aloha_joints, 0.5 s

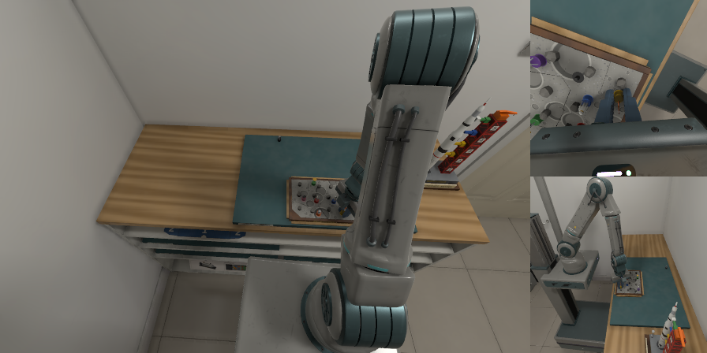R joints -3 33 -18 140 46 13 6, 374 -70 48, 0 0 -100, -89 -46 0, 14. Torso joints 535. Base. Camera -5 158 756, 57 6 -82, 10 -99 0
[-0.057, 0.568, -0.308, 2.436, 0.805, 0.233, 0.097, 0.13, 0.535, 0.000, 0.000, 0.000]

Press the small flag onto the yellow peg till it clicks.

[0.002, 0.607, -0.242, 2.426, 0.842, 0.189, 0.058, 0.00, 0.534, 0.000, 0.000, 0.000]
